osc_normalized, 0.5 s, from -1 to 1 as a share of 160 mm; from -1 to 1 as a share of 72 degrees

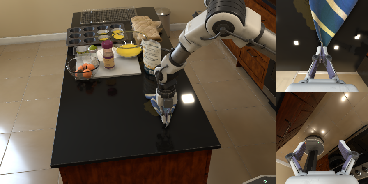R 679 -247 999, 0 0 -100, 0 -100 0, 96. L 524 406 961, 0 -1 -100, -71 -71 1, 2. Camera 50 1151 1725, 51 -63 -58, -79 -61 -3

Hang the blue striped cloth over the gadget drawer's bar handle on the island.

[0.000, 0.001, 0.000, 0.000, 0.000, 0.000, -1.00, -0.045, 0.049, 0.000, -0.002, -0.003, 0.014, 0.15]
